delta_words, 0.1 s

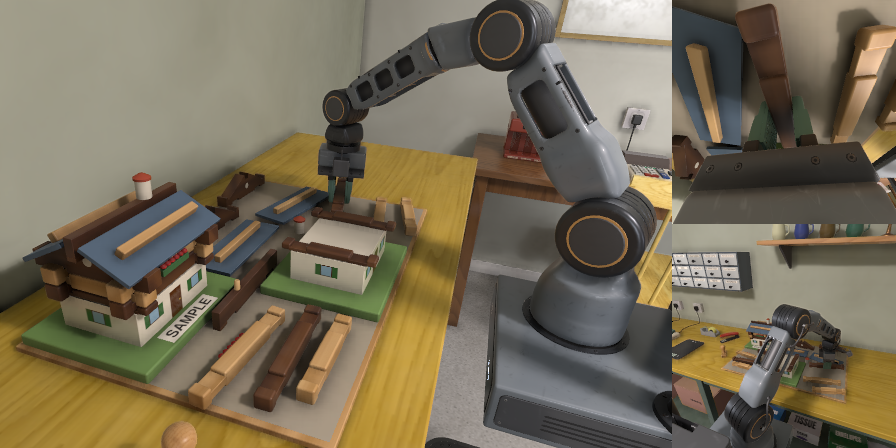R 30 385 930, 0 100 0, 100 0 -8, 22. Base. Camera 1289, 2 44 90, 100 -6 0

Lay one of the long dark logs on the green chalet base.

R left 6 up 48 near 29 cw 3 close 21 B500500500
